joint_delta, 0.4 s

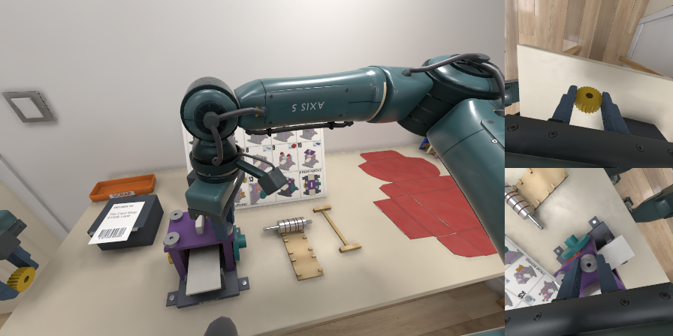R joints 110 16 -91 109 -69 88 -155, 336 7 1030, -1 1 -100, -93 38 1, 24. L joints 130 89 -125 124 93 -93 -52, 333 384 951, 1 0 -100, 100 5 1, 37. Torso joints 360. Base. Head -8 35. Camera 117 -12 1305, 81 -11 -57, -14 -99 0

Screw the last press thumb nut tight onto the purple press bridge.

R521499473505512473653476 L499500500500500501500463 B500500500
